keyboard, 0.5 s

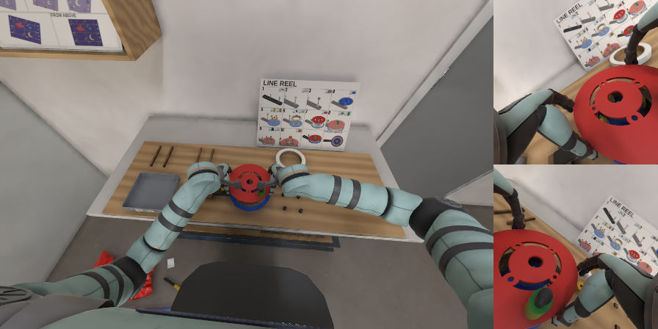R 81 553 343, -20 98 2, 10 0 100, 75, tips 11 -5 104, 17 84 105, 4 83 105. L -65 553 347, 21 98 1, 3 0 -100, 72, tips 10 2 105, 16 -84 106, 4 -81 105. Base. Camera 658, 0 79 61, 100 0 0

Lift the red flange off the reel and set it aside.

R> d1 r1 x4 thumb 0 0 1 index 0 -2 0 L> r2 x1 thumb 0 1 0
